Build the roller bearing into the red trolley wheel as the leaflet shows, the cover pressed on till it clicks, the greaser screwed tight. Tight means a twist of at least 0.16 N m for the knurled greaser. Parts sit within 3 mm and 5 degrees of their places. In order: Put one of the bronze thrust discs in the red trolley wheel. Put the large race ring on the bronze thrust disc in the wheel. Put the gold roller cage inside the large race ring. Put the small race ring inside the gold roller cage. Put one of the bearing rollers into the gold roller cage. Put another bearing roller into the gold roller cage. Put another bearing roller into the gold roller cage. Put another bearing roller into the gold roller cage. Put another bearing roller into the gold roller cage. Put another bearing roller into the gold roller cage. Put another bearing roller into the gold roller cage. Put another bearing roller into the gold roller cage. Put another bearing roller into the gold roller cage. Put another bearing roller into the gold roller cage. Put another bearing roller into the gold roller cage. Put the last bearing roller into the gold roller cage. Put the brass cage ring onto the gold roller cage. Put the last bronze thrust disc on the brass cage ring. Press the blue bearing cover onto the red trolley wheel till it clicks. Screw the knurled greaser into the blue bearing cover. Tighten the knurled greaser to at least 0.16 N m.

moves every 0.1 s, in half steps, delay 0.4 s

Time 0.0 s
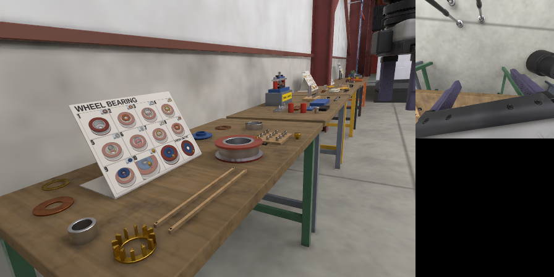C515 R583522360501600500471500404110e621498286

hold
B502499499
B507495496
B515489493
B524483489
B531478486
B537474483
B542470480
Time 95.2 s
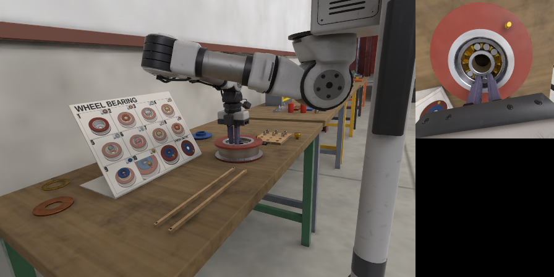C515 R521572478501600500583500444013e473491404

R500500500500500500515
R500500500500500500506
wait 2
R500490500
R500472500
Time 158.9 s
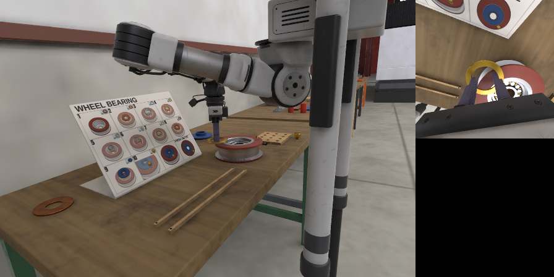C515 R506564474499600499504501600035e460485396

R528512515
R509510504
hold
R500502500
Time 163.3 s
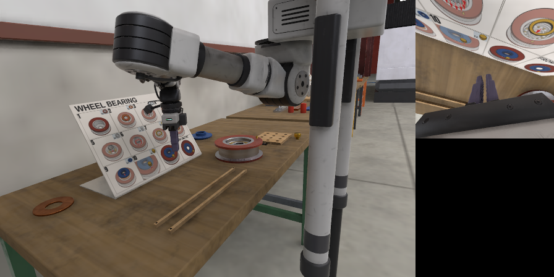C515 R467564447500600501504499600008e475490358

R436502405
R431502410
R422504418
R413506426
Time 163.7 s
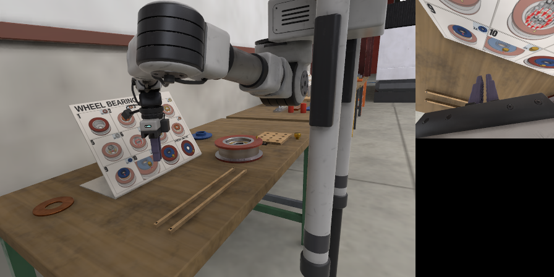C515 R456564426500600500504500600008e489492342

R403508436498500502500
R397510447
R394512458
R392514469
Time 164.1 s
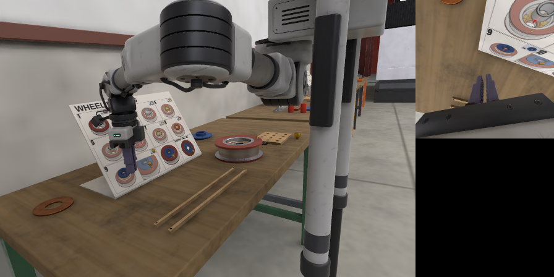C515 R441565407500600501504499600008e496494336

R389518488
R392522510
R399524537
R411526553
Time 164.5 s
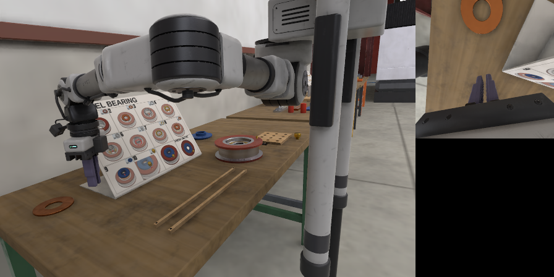C515 R420567395500600501504499600008e491497339

R438536545
R465540530
R485528515
hold
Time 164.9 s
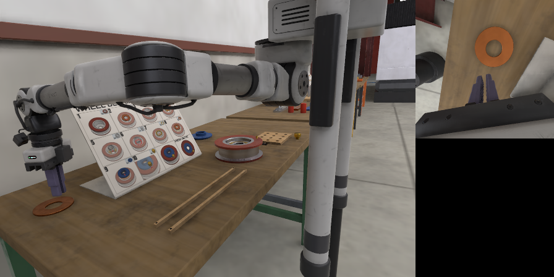C515 R398572395501600501504499600008e477503352

hold
hold
R496512509
R493524514
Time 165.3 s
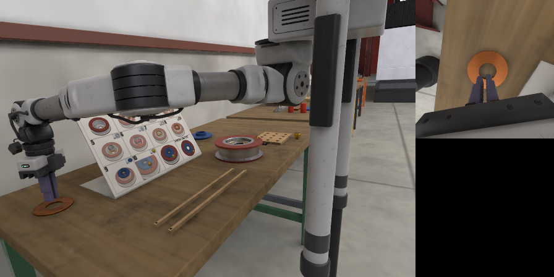C515 R389579402500600500504500600008e469508361

R494530511
R499524504500500500514
R500512500
R500504500
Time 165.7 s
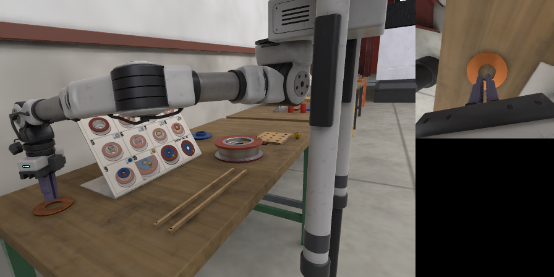C515 R389579402500600500504500600008e469508362

hold
hold
hold
hold
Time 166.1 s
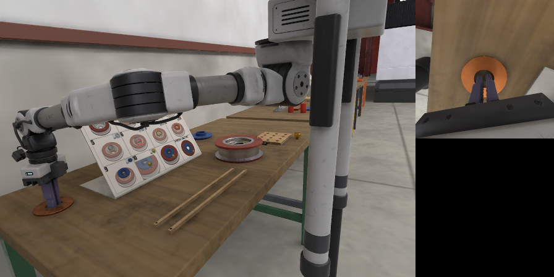C515 R388584404500600500504500600008e468511363

R500490500
R502478500
R513458485
R530446469e530472457
R556448452e546472436
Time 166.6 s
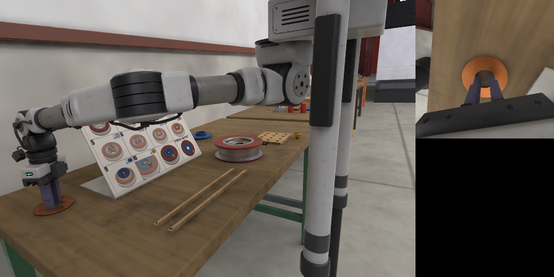C515 R388585404500600500504500600019e468511363

R579462445
R597472456
R609476474
R613478495500500498500
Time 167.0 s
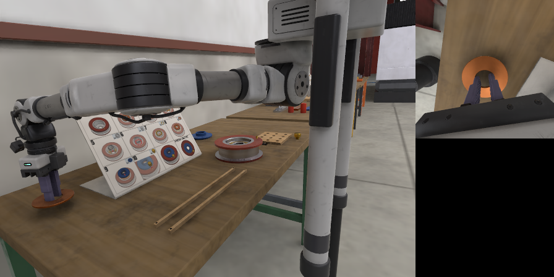C515 R393576400500600500504500600019e471507359

R613480512
R610480529
R603480544
R591484565
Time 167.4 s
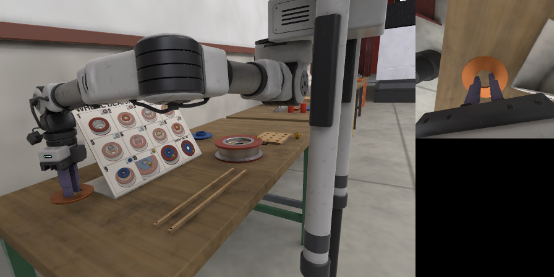C515 R413570392499600500504500600019e486501343

R580488582
R572492594e475490519
R567496599e461498528
R562498602e451492539
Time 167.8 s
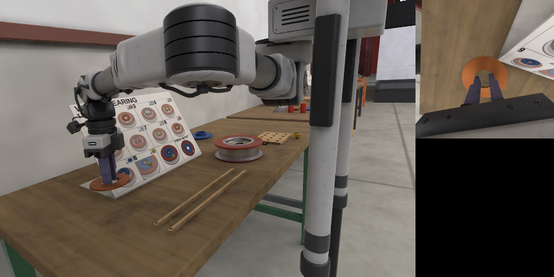C515 R435566399499600500504500600019e498495335

R559498600e446490546
R559498600502500500500e444490554
R559498600
R563498597
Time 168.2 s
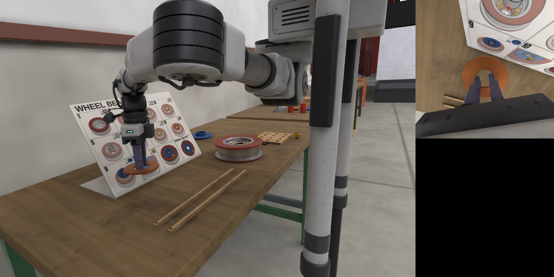C515 R450564418499600499504501600019e494493338

R568498594
R572498592
R577498586
R583500579502500498500
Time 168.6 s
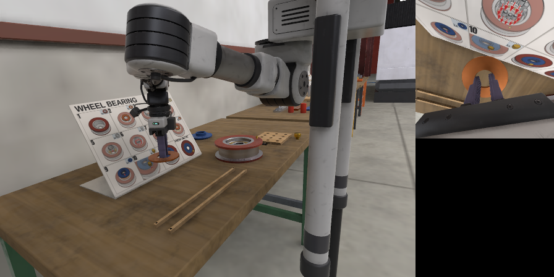C515 R462564439499600500504500600019e481490350

R590500573
R594498569
R598498562e470494602
R601498555e477496607
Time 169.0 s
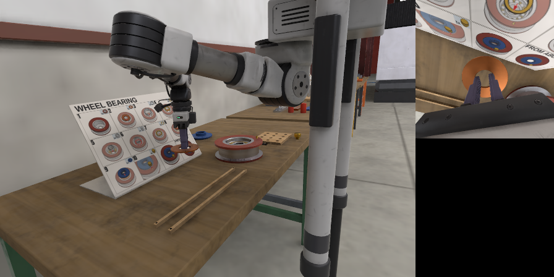C515 R478564458499600499504501600019e469487368

R604500550
R604500550502500500500
R602502549
R586506540
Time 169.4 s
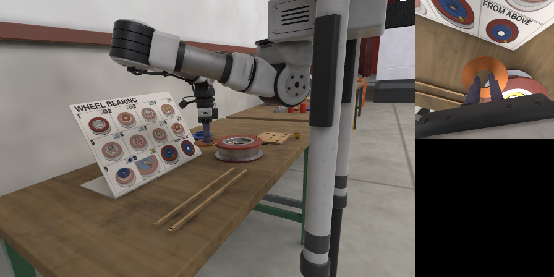C515 R498564472500600499503501600019e462486389

R563510530
R534510516
R511508506
hold
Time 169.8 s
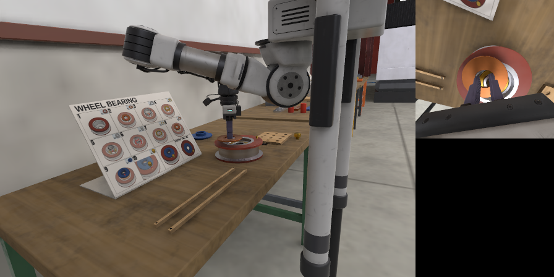C515 R519565482499600500503500600019e460484414

hold
hold
R500500498
R500502498498500500500
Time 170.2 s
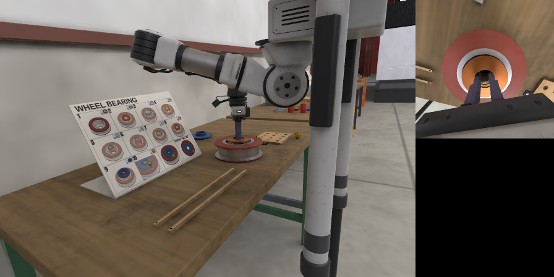C515 R526567485500600500503500600019e461484426

R500504498
R500504500
R500506500
R500508500
R500508500
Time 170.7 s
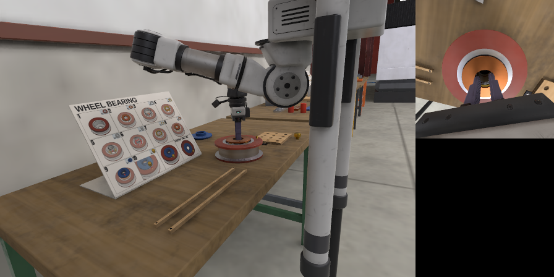C515 R525568485500600499503501600019e461484426

R500506500
R500506500
R500508500
R500508500
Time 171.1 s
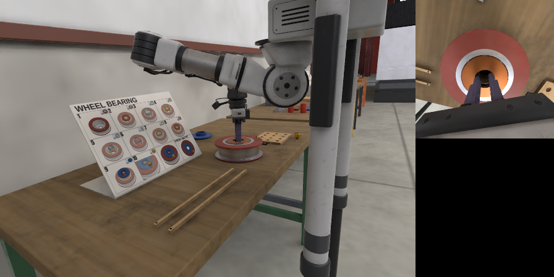C515 R525570485499600499503501600019e461485427

R500506500
R502504500
hold
hold
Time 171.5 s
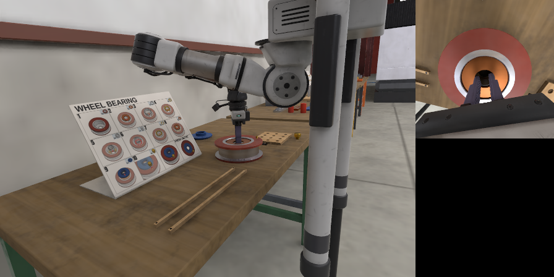C515 R525571485499600499503501600019e461486427

R500502500502500500490
hold
hold
hold
hold
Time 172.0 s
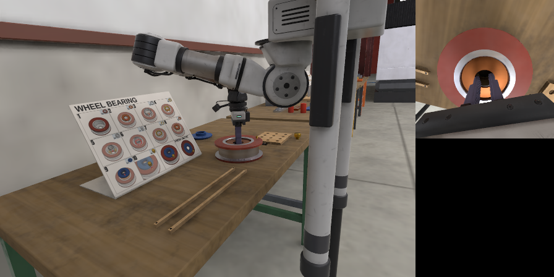C515 R525572485499600499503501600019e461486428

hold
R500492500
R500476500
R493466516500496500540
R480468543500490500540
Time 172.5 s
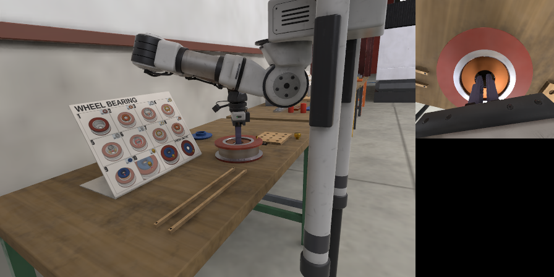C515 R525572485499600499503501600008e461486428

R465476570500486500540
R457486588500482500540
R454492597500480500539e504516542
R452496597500480500500
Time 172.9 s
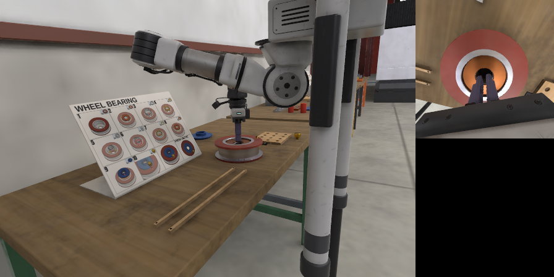C515 R525568486499600500502500600008e462484427

R452498597502480500500
R451498598502480502500
R451498600502480502500
R453498599502480502500
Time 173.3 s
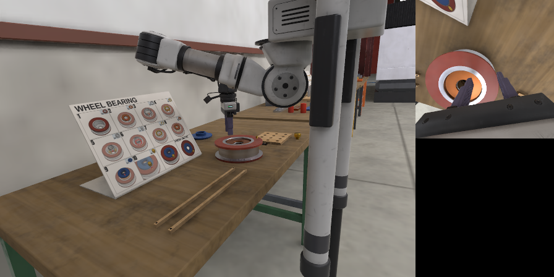C515 R517564503500600499490501600060e463485434

R453500599502480500500
R453502599502480500500
R453502599502482502500
R452506597502480502500
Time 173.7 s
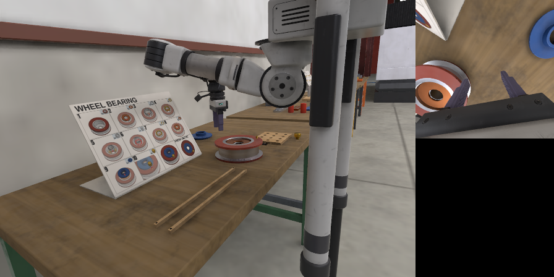C515 R506564523500600499476501597070e466488445

R452512597502480502500
R454522595502480502500
R463532577502484502500
R475538550502488502500
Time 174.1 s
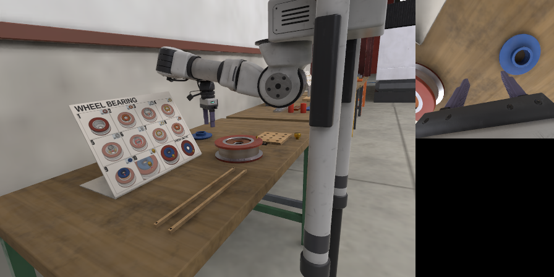C515 R497564544500600499462501593070e472493458

R487532527502492502500
R494518511
hold
hold
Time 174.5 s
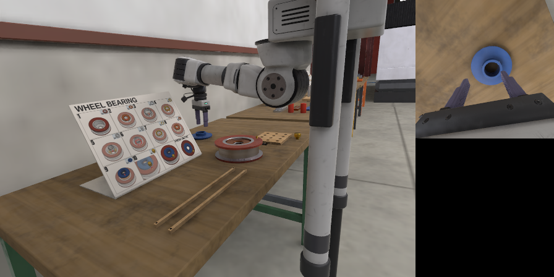C515 R488569563501600499450501586070e483500473

hold
R500512498
R501526496
R501536496
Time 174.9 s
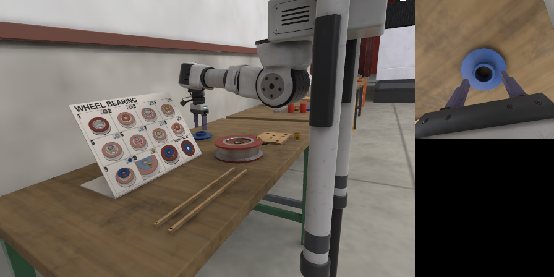C515 R486573566500600500447500585070e485504476

R500534498
R500526500
R500516502
hold
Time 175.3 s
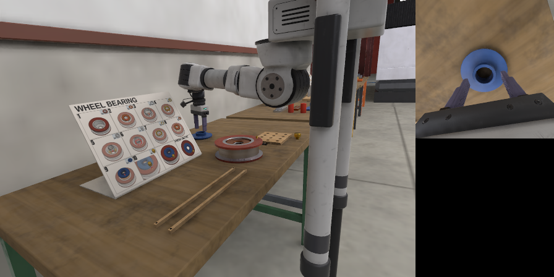C515 R486576566500600500447500585070e485505476

R500502500
R500500500500500500460
R500500500500500500460
R500500500500500500460
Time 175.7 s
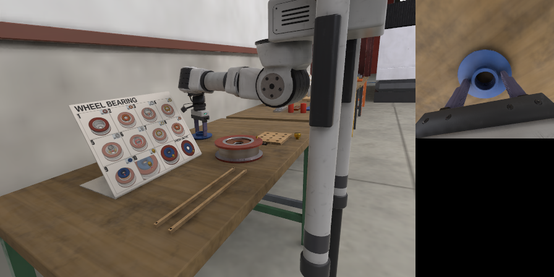C515 R486581566500600500447500585070e485508476

hold
R500500498500500500460
R500500500500500500490
R500498500500500500490
R500490500500500500490
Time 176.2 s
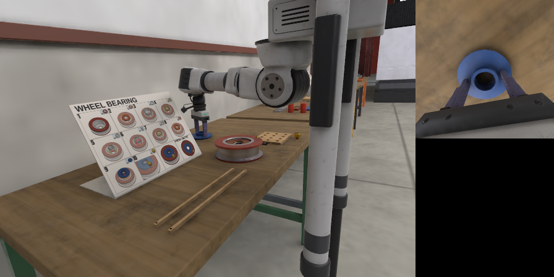C515 R486582566500600500447500585063e485508476

R500476498
R504450491500506500500
R512430479500514500500
R522426457500518500500
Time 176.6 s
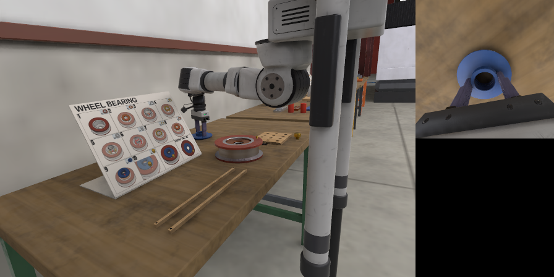C515 R486582566500600500447500585055e485508476

R530436437498520500500
R539452419498520500500
R548466406498522498500
R551480398498524498500
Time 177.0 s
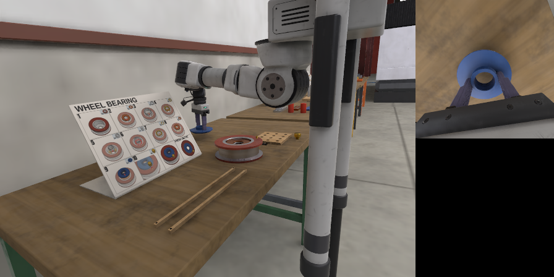C515 R488571563500600500452500588055e483502474

R550490396500524498500
R550498394500524500500e465484430
R552500394498524500500
R552500395498522498500
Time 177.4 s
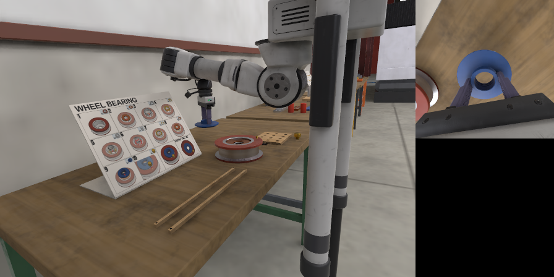C515 R496562545500600500467500594055e474492460

R552500395498522498500
R552500395498524498500
R552500395498524498500
R552502395498524498500
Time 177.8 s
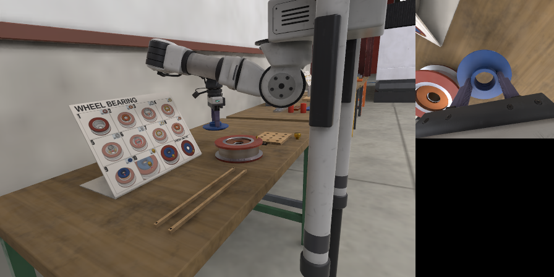C515 R506561523499600501484499599055e466488445

R551502398500522500500
R542504414500518500500
R532506436500514498500
R519508465498508498500
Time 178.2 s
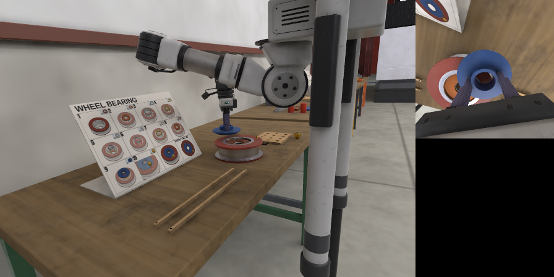C515 R517561501500600500500500600055e463484433

R508508488
hold
hold
hold
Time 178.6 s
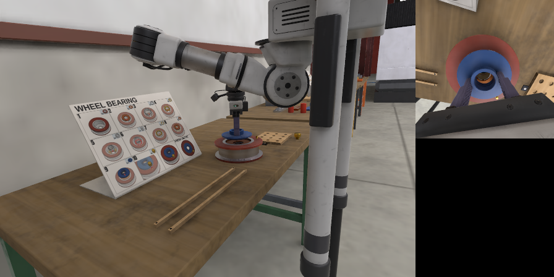C515 R525562485500600500513500599055e462482424

R500504500502500500500
R500510500e496514501
R502510500
R500510500
R500508500
